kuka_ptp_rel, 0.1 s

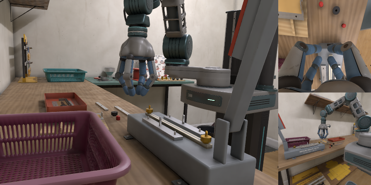R joints 58 -87 21 102 -3 54 -93, 494 62 129, 4 5 -100, -56 83 2, 29, tips 0 -24 157, 24 0 158, 0 24 158, -24 0 158. Torso joints 532. Camera 871 664 230, -54 -83 -15, -84 54 3

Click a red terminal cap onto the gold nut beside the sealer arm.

PTP_REL {A1 1.53, A2 1.20, A3 -0.54, A4 0.96, A5 0.28, A6 0.32, A7 -3.27}
GRIP(29.0)
